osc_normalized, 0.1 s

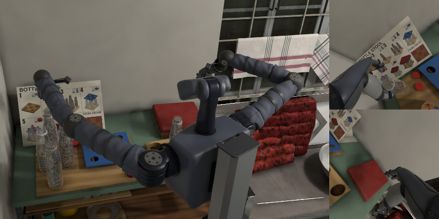R 451 -391 315, 0 0 -100, 100 0 0, 96, tips 15 -12 123, 21 106 124, 4 106 125, -13 107 122, -28 104 102. L 758 291 279, -1 0 -100, -91 42 1, 67, tips 15 -6 125, 24 -88 126, 6 -87 125, -10 -40 66, -21 -39 60. Base. Camera -759 875 1255, 65 -54 -53, -62 -79 5

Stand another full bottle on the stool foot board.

[0.000, 0.000, 0.000, 0.000, 0.000, 0.000, -1.00, 0.000, 0.000, 0.000, 0.000, 0.000, 0.000, 0.000, 0.000, 0.000, 0.000, 0.000, 0.000, 0.000, 0.000, 0.000, 0.017, 0.020, -0.008, -0.001, -0.004, 0.009, -0.39, 0.000, 0.000, 0.000, 0.000, 0.000, 0.000, 0.000, 0.000, 0.000, 0.000, 0.000, 0.000, 0.000, 0.000, 0.000, 0.000, 0.000, 0.000]
